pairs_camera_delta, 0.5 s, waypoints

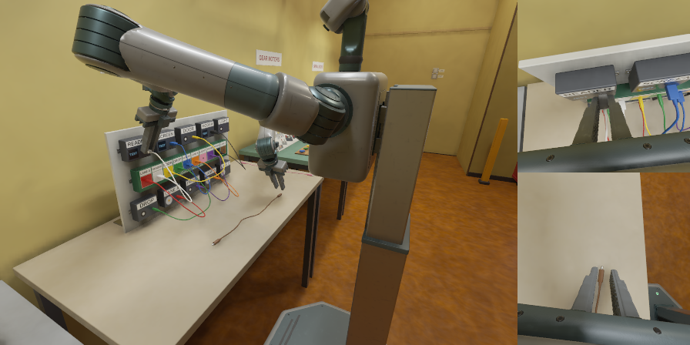R 100 66 1273, 28 67 69, 83 19 -52, 24. L -395 -86 947, -44 73 53, 48 -30 82, 17. Base. Camera 564, 1 -94 -35

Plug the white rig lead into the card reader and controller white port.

R: position x=+1 y=+0 z=+0 rotation rx=+0.0 ry=-0.4 rz=+0.0 | L: position x=+1 y=+0 z=-1 rotation rx=-0.1 ry=-0.6 rz=-0.2 grip=+13 | base forward=+0 left=+0 turn_left=+0.0
